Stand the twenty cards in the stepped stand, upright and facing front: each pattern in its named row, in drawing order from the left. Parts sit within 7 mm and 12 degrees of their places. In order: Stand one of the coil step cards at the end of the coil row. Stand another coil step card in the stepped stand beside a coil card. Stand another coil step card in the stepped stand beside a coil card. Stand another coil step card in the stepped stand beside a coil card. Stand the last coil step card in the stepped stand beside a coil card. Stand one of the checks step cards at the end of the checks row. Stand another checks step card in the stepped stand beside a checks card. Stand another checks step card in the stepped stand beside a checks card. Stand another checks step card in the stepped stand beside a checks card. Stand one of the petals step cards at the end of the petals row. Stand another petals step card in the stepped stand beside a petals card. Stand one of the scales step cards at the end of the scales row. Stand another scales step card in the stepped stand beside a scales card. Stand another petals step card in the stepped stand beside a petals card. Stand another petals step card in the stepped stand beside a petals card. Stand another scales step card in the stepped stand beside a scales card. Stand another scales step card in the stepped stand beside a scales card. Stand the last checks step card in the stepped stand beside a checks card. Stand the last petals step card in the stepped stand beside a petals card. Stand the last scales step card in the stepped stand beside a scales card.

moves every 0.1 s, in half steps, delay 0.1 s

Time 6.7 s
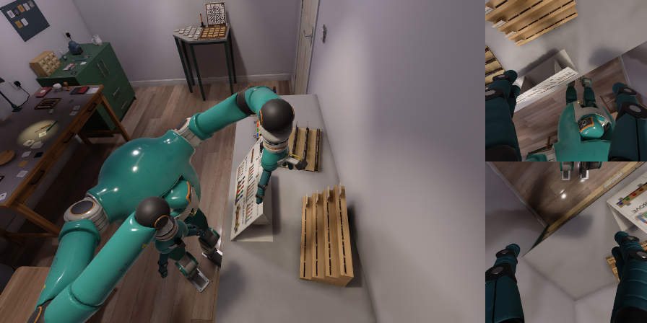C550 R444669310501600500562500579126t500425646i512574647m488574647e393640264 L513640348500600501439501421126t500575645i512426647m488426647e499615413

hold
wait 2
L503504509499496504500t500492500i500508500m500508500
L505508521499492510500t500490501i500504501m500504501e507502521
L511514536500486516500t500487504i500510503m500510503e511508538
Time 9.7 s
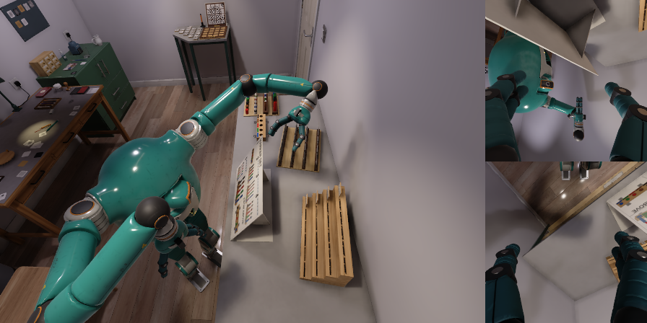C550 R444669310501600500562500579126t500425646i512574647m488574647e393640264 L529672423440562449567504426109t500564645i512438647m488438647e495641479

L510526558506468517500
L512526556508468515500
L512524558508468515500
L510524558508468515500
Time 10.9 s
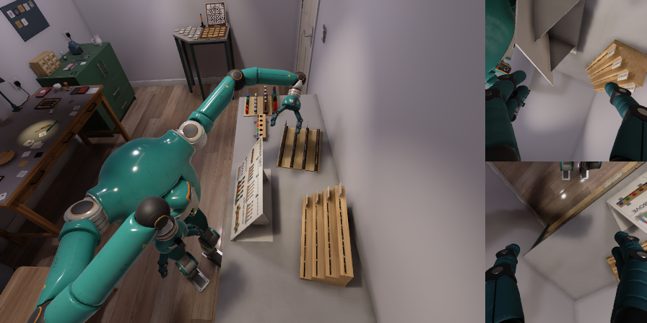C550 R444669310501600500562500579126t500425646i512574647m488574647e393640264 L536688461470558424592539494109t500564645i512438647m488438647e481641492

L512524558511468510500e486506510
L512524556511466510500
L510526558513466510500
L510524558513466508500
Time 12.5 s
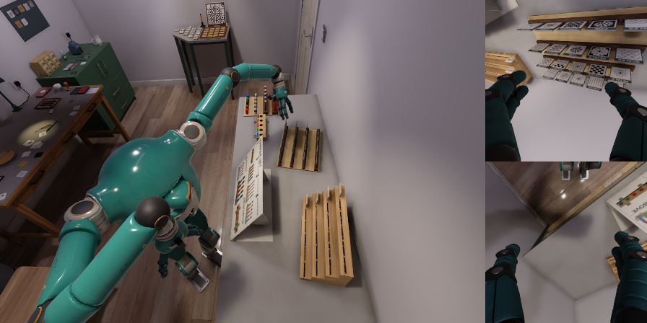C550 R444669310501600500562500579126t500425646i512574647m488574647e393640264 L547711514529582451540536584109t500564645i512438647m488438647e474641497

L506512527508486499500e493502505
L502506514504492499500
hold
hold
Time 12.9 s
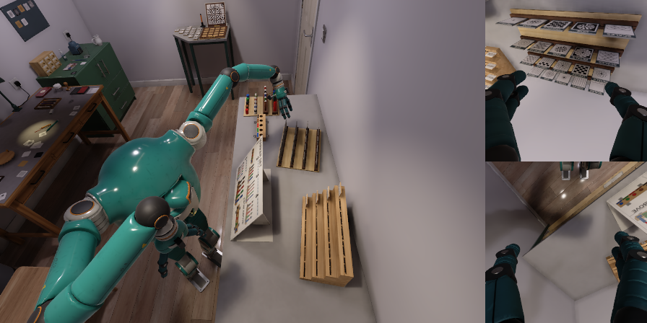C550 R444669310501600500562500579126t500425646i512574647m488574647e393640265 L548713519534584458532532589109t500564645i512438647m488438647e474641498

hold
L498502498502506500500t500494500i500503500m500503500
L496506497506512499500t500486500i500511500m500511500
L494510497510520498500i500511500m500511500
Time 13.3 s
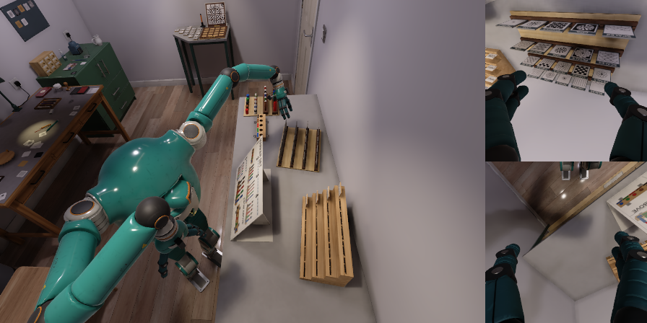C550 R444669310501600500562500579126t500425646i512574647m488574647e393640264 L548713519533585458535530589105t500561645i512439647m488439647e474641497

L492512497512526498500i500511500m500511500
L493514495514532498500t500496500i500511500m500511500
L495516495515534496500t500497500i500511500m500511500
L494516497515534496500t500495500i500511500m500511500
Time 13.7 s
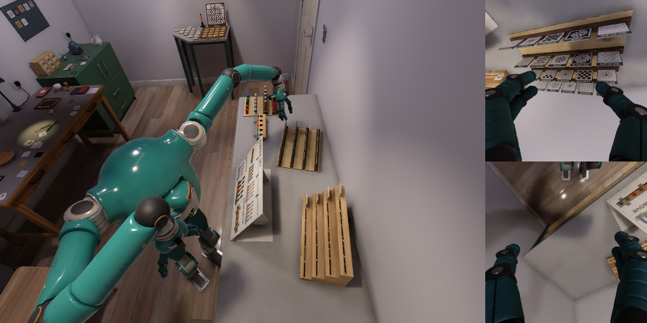C550 R444669310501600500562500579126t500425646i512574647m488574647e393640264 L546716518526588460553521582080t500550645i512453647m488453647e475641497

L494516497517532496500t500493500i500512500m500512500
L495516495517532496500t500492500i500512500m500512500
L494516497517534496500t500492500i500512500m500512500
L496516497517534496500t500489500i500512500m500512500
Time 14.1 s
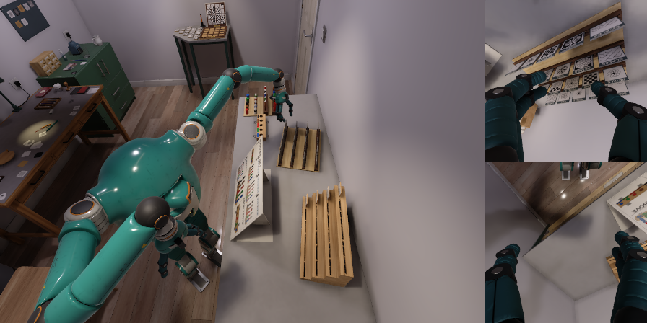C550 R444669310501600500562500579126t500425646i512574647m488574647e393640264 L545720518519592465573510568059t500543645i512467647m488467647e476642496

L496516497517534496500t500488500i500513500m500513500
L498516498515532496500t500488500i500513500m500513500
L498516498514532498500t500488500i500506500m500506500
L499516496516534498500t500488500i500506499m500506499
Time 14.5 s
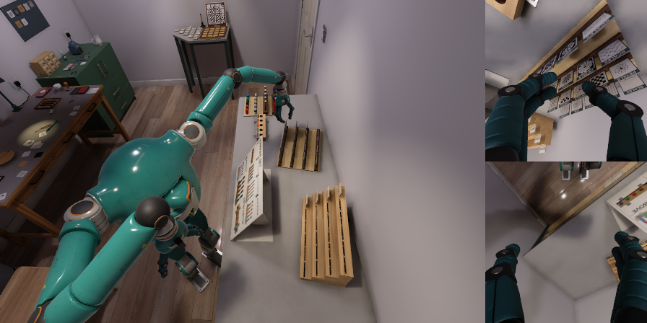C550 R444669310501600500562500579126t500425646i512574647m488574647e393640264 L544723517514595472588502548031t500529646i512481647m488481647e477641496

L498516498517534496500t500491500i500502499m500502499
L498516498515532496500t500494498i500509498m500509498
L498516500517532496500t500497500i500501500m500501500
L500516498517534496500t500494498i500504499m500504499
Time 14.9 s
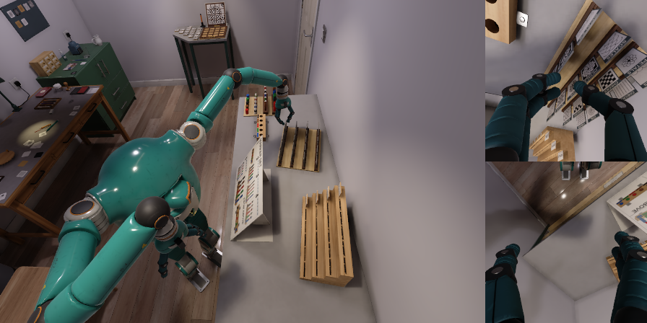C550 R444669310501600500562500579126t500425646i512574647m488574647e393640264 L543727517510598480597495524015t500519645i512487646m488487646e477641495

L498516498517534496500t500484494i500509496m500509496
L500516498515532496500t500499500i500501500m500501500
L500516500515532496500t500503503i500496502m500496502
L500516498515532496500t500507504e491502505
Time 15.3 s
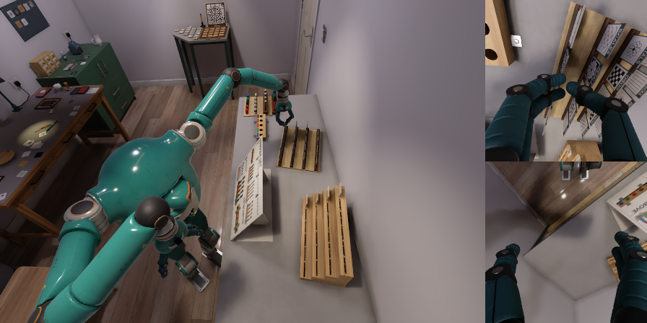C550 R444669310501600500562500579126t500425646i512574647m488574647e393640264 L543731517509599490600491498002t500511643i512491644m488491644e476640496

L500514498515530496500
L500510500510522498500t500501500i500498500m500498500
L498506500508514499500
hold
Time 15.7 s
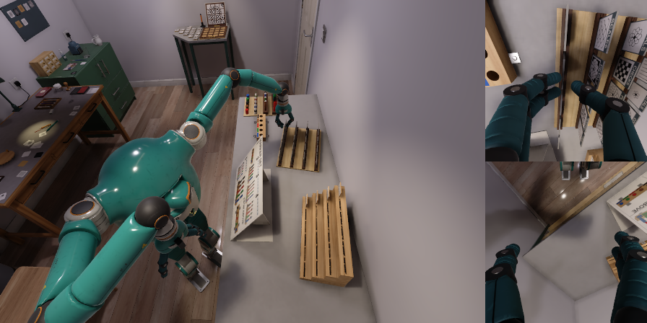C550 R444669310501600500562500579126t500425646i512574647m488574647e393640264 L543733517509600497597490477013t500516645i512485647m488485647e475640496

L500502500
hold
hold
L500520500
L500538500498500500500
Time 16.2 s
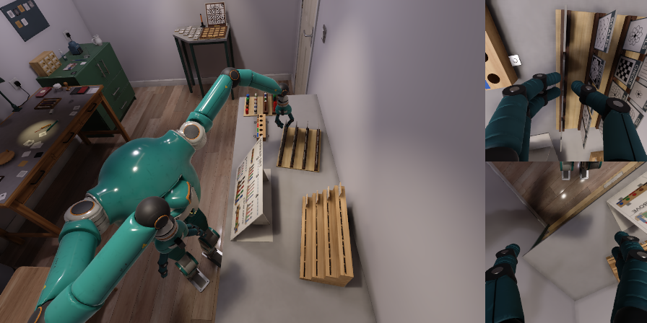C550 R444669310501600500562500579126t500425646i512574647m488574647e393640264 L543734517509600498596490475014t500516645i512485646m488485646e475640496

L502540500
L504532501t500496500i500504500m500504500
L504528499t500495500i500505500m500505500
L504524499
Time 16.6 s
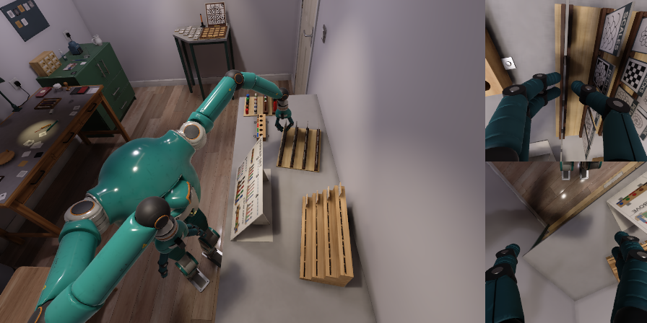C550 R444669310501600500562500579126t500425646i512574647m488574647e393640264 L544741517510600497596490475013t500515645i512485646m488485646e479643494

L502514500t500495500i500505500m500505500
Lt500495500i500505500m500505500
Lt500495500i500505500m500505500
Lt500499500i500501500m500501500
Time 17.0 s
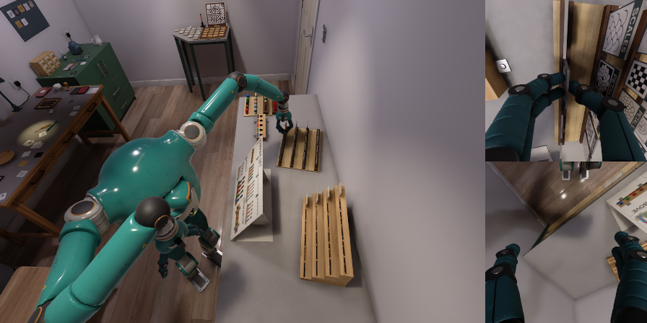C550 R444669310501600500562500579126t500425646i512574647m488574647e393640264 L544745517510600497596490476001t500509646i512491647m488491647e482644493

L500498500t500489494i500508496m500508496
L500484500t500479487i500516491m500516491
L498464500t500472481i500523487m500522487
L498438500t500473483i500522488
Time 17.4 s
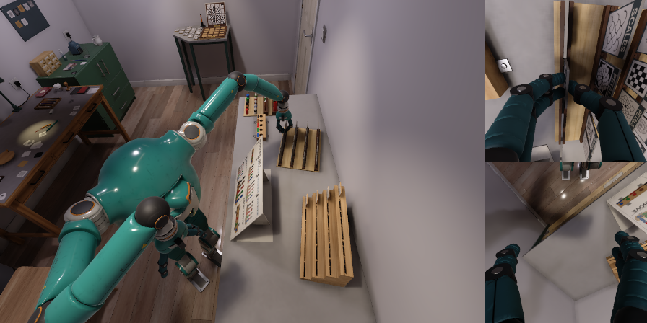C550 R444669310501600500562500579126t500425646i512574647m488574647e393640264 L544743517509600497596490475000t500508645i512493646m488493646e481644494

L498416500
L498408498
L497412493
L498428471
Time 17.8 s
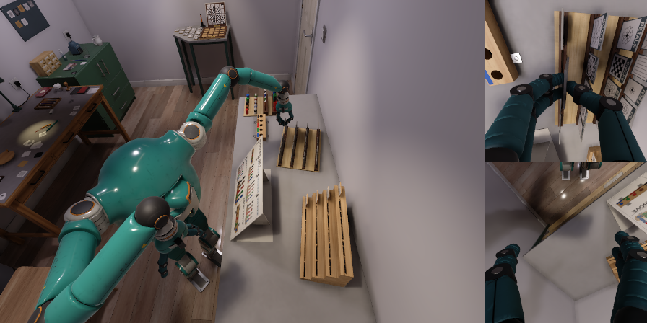C550 R444669310501600500562500579126t500425646i512574647m488574647e393640264 L544727516510599498596490476000t500506644i512493646m488493646e472638497

L500446447
L500466421
L500480403e485490504
L500492393e493498503
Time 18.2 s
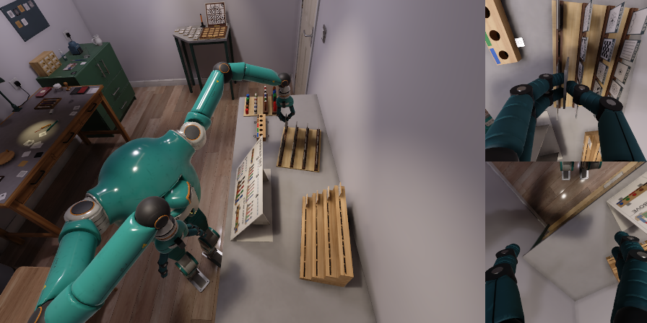C550 R444669310501600500562500579126t500425646i512574647m488574647e393640264 L544714506510599498596490476000t500506644i512493646m488493646e467634498

L500500393
L498506393498500500500
L500506393
L500508393498498498500
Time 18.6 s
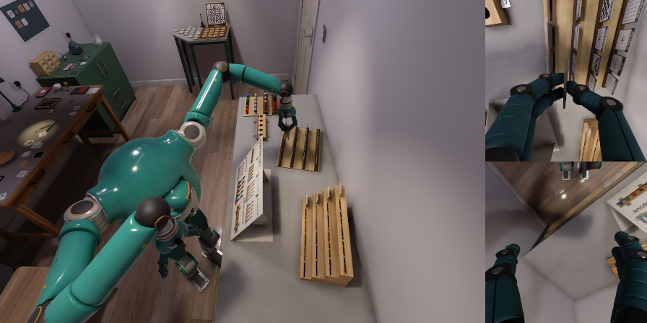C550 R444669310501600500562500579126t500425646i512574647m488574647e393640264 L543714482510599498596489476000t500506644i512493646m488493646e467633498

L500508393
L498508393
L498508393
L500508393
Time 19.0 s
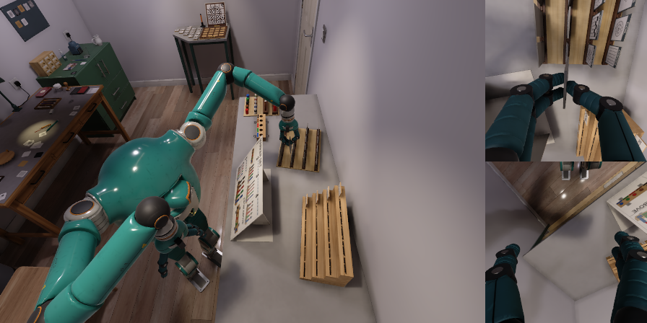C550 R444669310501600500562500579126t500425646i512574647m488574647e393640265 L543715459512599497596488476000t500506644i512493646m488493646e473634495

L500508393498498498500
L500508393
L500506393
L500506393
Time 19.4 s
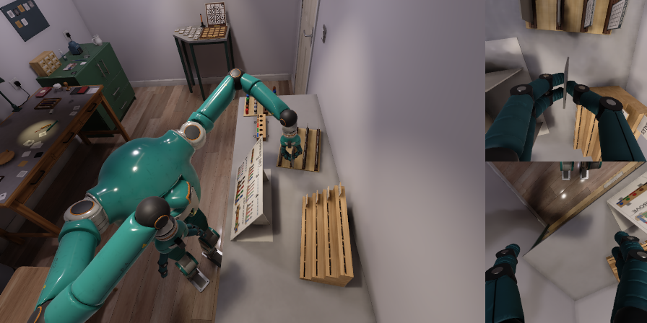C550 R444669310501600500562500579126t500425646i512574647m488574647e393640265 L543717435513599497597487477000t500506644i512493646m488493646e485640489

L498506393498500498500
L498504393e559528440
L500504395500498498500e559528432
L500504393500498498500e556526425
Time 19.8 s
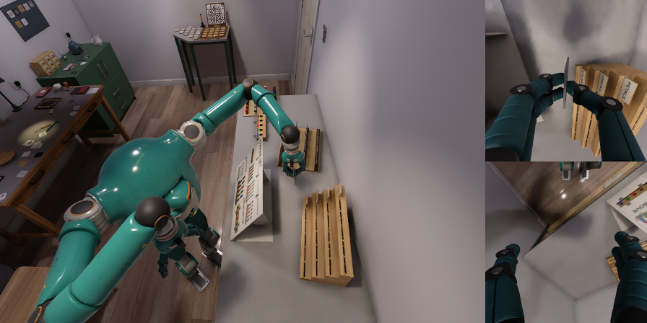C550 R444669310501600500562500579126t500425646i512574647m488574647e393640265 L542718411514599496596486478000t500506644i512493646m488493646e498647478

L500504393
L500502393498500498500
L500504393
L498504393500498498500
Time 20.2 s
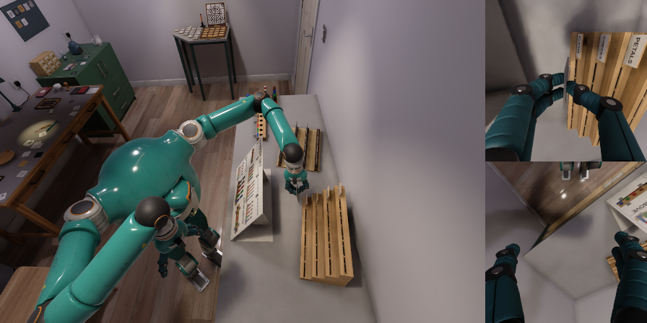C550 R444669310501600500562500579126t500425646i512574647m488574647e393640265 L542719388515599496596485478000t500506644i512493646m488493646e509653461

L498502393
L500504393498500498500
L500504393498500498500
L500506393
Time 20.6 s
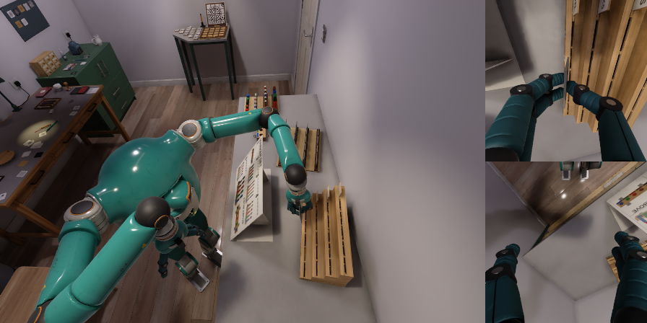C550 R444669310501600500562500579126t500425646i512574647m488574647e393640265 L542720364516599497596484479000t500506644i512493646m488493646e515658439

L500508393
L498512394498498498500t500475484i500523487m500522488
L499516397
L500526403
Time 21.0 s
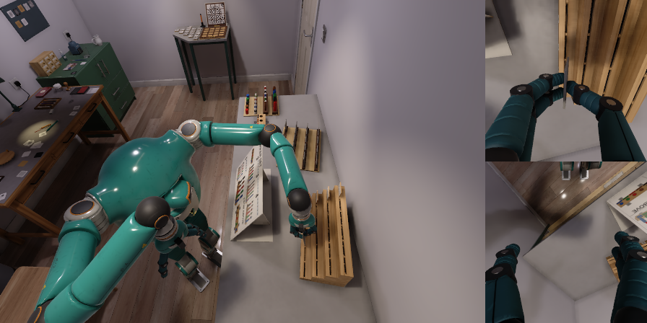C550 R444669310501600500562500579126t500425646i512574647m488574647e393640265 L542722341517599496596483480000t500507644i512493646m488493646e515661416

L499534415
L500536445
L502534476
L501522494
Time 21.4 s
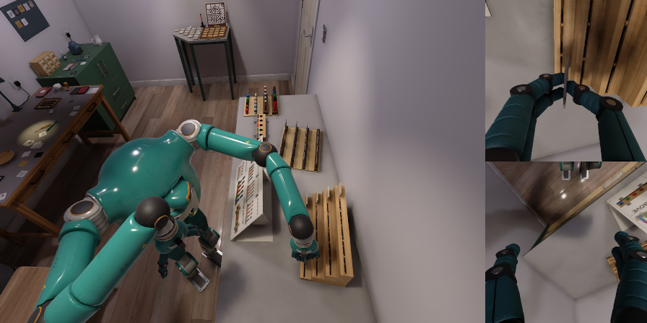C550 R444669310501600500562500579126t500425646i512574647m488574647e393640265 L541728323517598496596483480000t500507644i512493646m488493646e509666397

hold
hold
hold
L496524497
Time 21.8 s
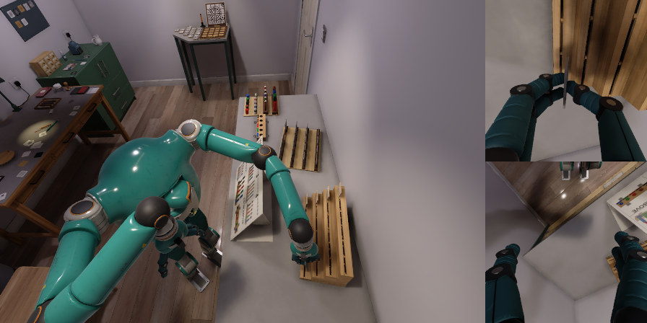C550 R444669310501600500562500579126t500425646i512574647m488574647e393640265 L541731322517598496596482480000t500507644i512493646m488493646e509667396

L492546497502500500500
L490540497
L495518495502498500500
L494512497
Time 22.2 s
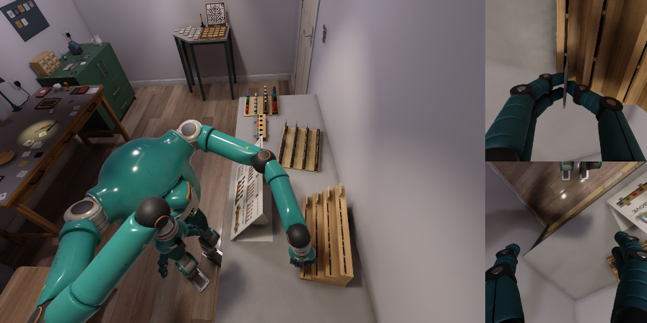C550 R444669310501600500562500579126t500425646i512574647m488574647e393640264 L540738321517598497596483480000t500507644i512493646m488493646e508671394

L496516499
L500518500
L502516498
L506512499
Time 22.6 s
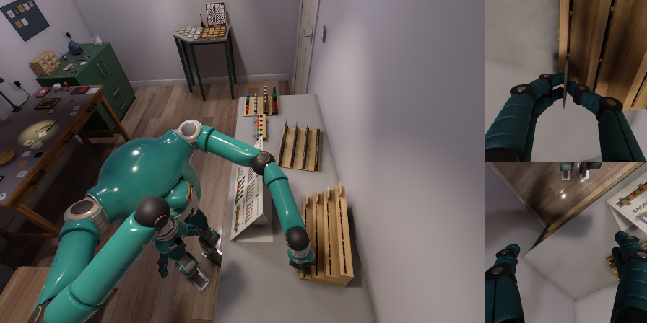C550 R444669310501600500562500579126t500425646i512574647m488574647e393640264 L539741321517599498597483481000t500507644i512493646m488493646e507672393

L508508499
L508508499
L510510498
hold
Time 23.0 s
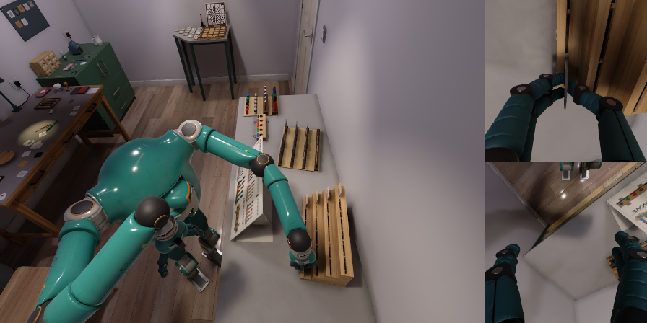C550 R444669310501600500562500579126t500425646i512574647m488574647e393640264 L541743321517599498597483481000t500507644i512493646m488493646e506674392

hold
hold
L502502500500500500500t500487494i500512495m500512495
Lt500499500i500501500m500501500
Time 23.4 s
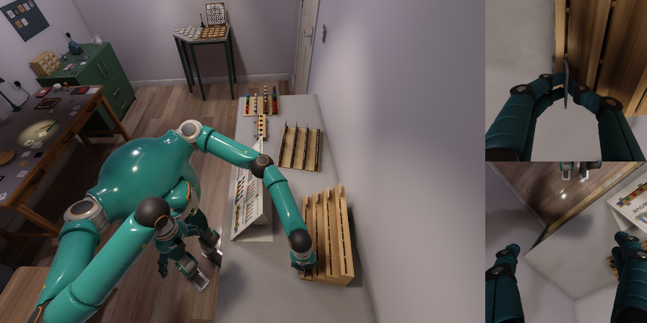C550 R444669310501600500562500579126t500425646i512574647m488574647e393640264 L541744321517599498597483481000t500507644i512493646m488493646e506674391

Lt500501500i500499500m500499500
Lt500502500i500497500m500497500
L500498500t500503499i500496499m500496499
L500492500t500505500i500495500m500494500
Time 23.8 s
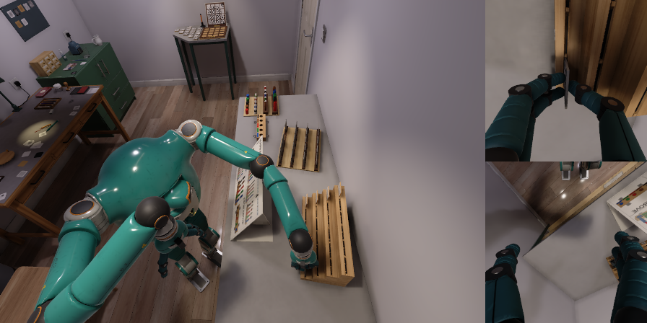C550 R444669310501600500562500579126t500425646i512574647m488574647e393640265 L541744321517599498597483481002t500510645i512490646m488491646e506674391

L500478500t500505500i500495500
L500464502
L500450512t500502500
L500442526
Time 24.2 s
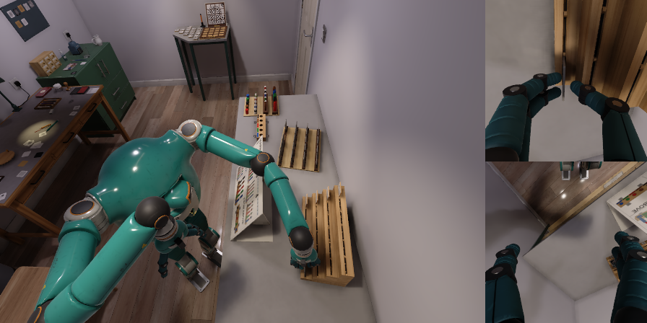C550 R444669310501600500562500579126t500425646i512574647m488574647e393640265 L542738321517599498597483481012t500515645i512486646m488486646e506672392

L504452555t500501500
L506470584
L507484600e533478604
L509492604500502502500
